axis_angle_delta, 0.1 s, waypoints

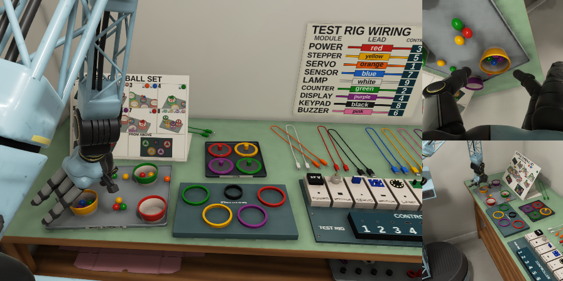R 584 156 82, 23 38 -90, -80 59 4, 91, tips 0 -59 176, 30 121 160, 0 56 178, -30 117 163. Camera -47 -240 679, 84 7 -54, 9 -100 1

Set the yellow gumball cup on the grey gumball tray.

position: 0.0 1.4 0.1; rotation: -0.59 -0.79 0.14 0.5; gripper: 9.1; thumb: 0.0 0.0 0.0; index: 0.0 0.4 -0.4; middle: 0.0 0.0 0.0; ring: 0.0 0.4 -0.3
